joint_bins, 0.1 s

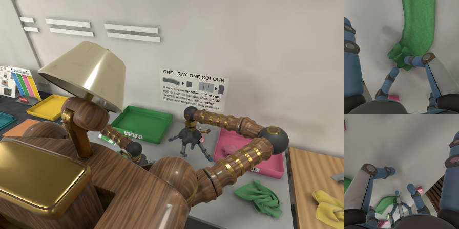R joints 47 100 -98 119 94 -78 -94, 588 -164 998, 0 0 -100, -97 26 0, 52, tips 0 -36 179, 144 0 160, 0 36 179, -144 0 159. L joints 38 81 -116 139 55 -92 -40, 442 126 849, 20 15 -97, 79 55 25, 27, tips 0 23 178, 142 0 161, 0 -23 177, -145 0 158. Torso joints 318. Base. Camera -244 -368 1908, 75 28 -60, 35 -94 -1

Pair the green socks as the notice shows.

128 128 128 128 128 128 128 69 128 128 128 128 128 128 128 128 128 128 128 128 127 127 126 126 126 128 128 30 128 130 129 128 128 128 128 126 130 127 128 127 128 128 128 128
